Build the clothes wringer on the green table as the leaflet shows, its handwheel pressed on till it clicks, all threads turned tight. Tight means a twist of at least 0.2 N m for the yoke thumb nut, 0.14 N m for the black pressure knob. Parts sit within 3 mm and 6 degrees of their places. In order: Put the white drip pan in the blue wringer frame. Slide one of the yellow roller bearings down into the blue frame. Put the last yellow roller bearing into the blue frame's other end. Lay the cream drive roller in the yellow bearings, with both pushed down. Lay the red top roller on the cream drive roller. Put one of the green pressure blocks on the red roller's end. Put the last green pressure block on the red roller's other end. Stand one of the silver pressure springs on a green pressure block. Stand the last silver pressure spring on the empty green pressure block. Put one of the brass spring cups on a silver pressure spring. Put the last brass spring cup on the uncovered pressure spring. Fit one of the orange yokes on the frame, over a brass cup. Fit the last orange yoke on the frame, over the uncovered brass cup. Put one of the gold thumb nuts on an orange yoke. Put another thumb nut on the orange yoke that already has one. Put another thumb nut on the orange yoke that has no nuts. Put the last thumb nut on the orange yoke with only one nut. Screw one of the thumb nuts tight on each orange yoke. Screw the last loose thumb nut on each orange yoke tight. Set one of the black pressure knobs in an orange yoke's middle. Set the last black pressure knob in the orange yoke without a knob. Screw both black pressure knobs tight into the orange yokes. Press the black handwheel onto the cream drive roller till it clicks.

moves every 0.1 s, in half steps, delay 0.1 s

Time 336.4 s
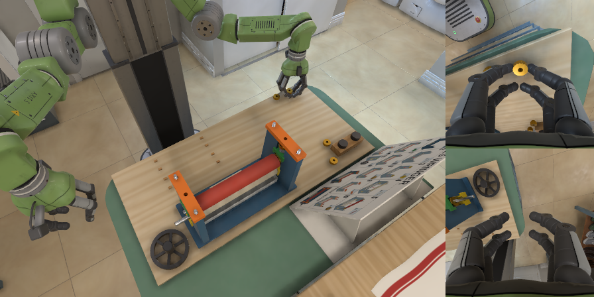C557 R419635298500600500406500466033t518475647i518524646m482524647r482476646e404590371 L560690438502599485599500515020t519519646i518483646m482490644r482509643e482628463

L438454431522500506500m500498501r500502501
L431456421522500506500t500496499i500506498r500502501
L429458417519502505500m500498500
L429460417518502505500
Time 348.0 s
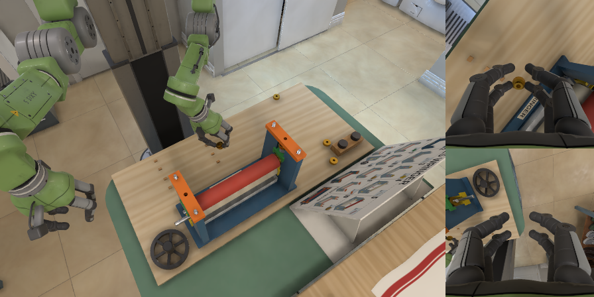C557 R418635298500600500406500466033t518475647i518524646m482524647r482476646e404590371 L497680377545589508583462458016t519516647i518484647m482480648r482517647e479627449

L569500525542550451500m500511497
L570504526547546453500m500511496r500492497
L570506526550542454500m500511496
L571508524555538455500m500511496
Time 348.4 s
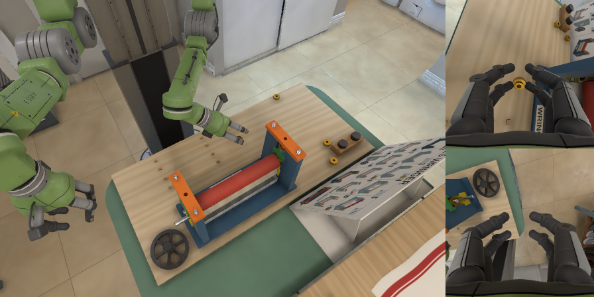C557 R418635298500600500406500466033t518475647i518524646m482524647r482476646e404590372 L512680382575565514549461422016t519516647i518484647m482482647r482517647e478627449

L571510524557534456500m500511496r500491497
L569512525560528457500m500512496e499504478
L564512522557522460500e500506476
L551510517546516469500m500512496r500490496e501508478
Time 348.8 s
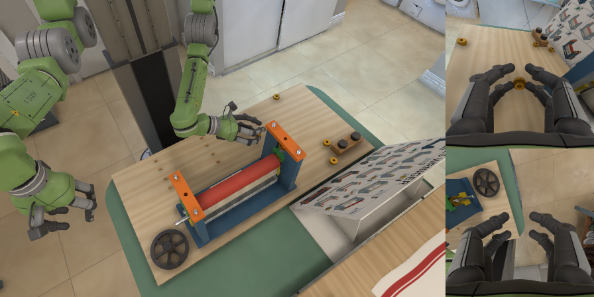C557 R419635298500600500406500466033t518475647i518524646m482524647r482476646e404590372 L527682387593532517522488403016t519516647i518484647m482482647r482518647e478628445

L534510514531510480500r500489496e502508484
L517504508515504489500m500513496
hold
Lr500488496
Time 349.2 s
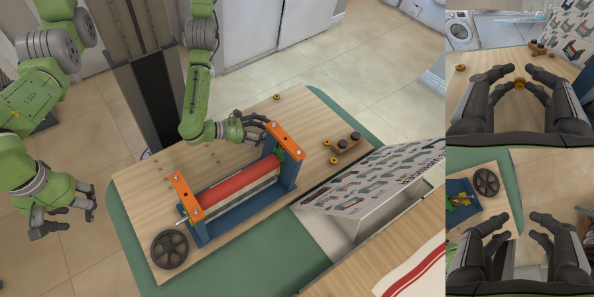C557 R419635298500600500406500466033t518475647i518524646m482524647r482476646e404590372 L532683388596521517517500402016t519516647i518484647m482483647r482518647e479629443

Lm500513495
hold
Lr500487496
L502500504m500514495r500487495
Lr500486495
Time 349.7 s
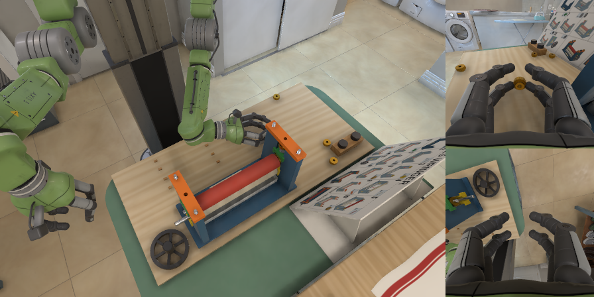C557 R419635298500600500406500466033t518475647i518524646m482524647r482476646e404590372 L532683388596521517517500402016t519516647i518484647m482483647r482518647e479629443

hold
hold
L501510502r500485495
L501520502
L501524502m500515494r500485494
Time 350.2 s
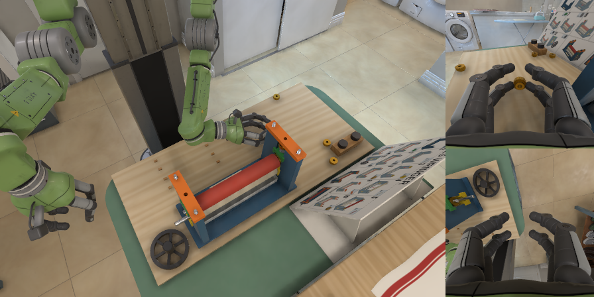C557 R418635298500600500406500466033t518475647i518524646m482524647r482476646e404590372 L532684388596521517518500402016t519516647i518484647m482483647r482518647e479630442

L499522503r500484494
L500520504
L499514503
L499508503r500483494
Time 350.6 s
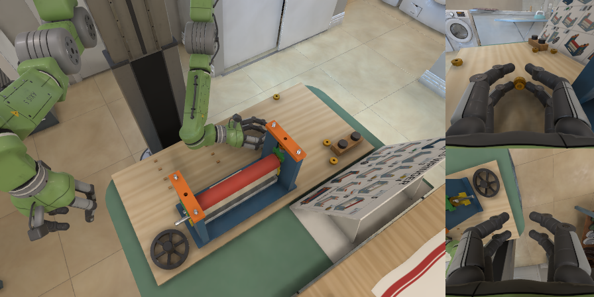C557 R419635298500600500406500466033t518475647i518524646m482524647r482476646e404590372 L532689388596521517518500402016t519516647i518484647m482483647r482518647e478631440

L498504501499500503500
L499502503499500509500
L499500503498500516500m500516494r500483493
L502498504494500527500
